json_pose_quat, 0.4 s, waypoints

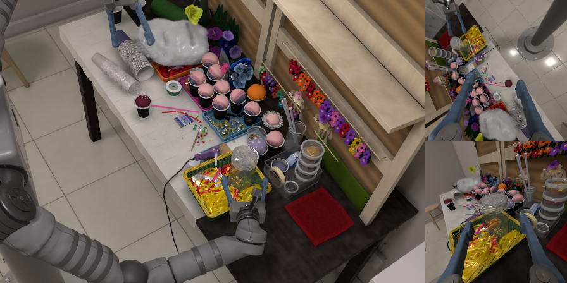R 696 -176 899, 38 87 -31, 92 -40 0, 112. L 481 243 1181, 11 -36 -93, -78 54 -31, 100. Camera 182 -908 2234, 28 54 -79, 92 -38 7
{"right": {"position": [0.696, -0.176, 0.899], "rotation": [0.322, -0.677, -0.444, -0.492], "gripper": 0.112}, "left": {"position": [0.481, 0.243, 1.181], "rotation": [0.030, 0.440, -0.877, 0.190], "gripper": 0.100}}

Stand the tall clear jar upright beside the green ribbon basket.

{"right": {"position": [0.676, -0.219, 0.953], "rotation": [0.321, -0.677, -0.444, -0.490]}, "left": {"position": [0.480, 0.244, 1.181]}}
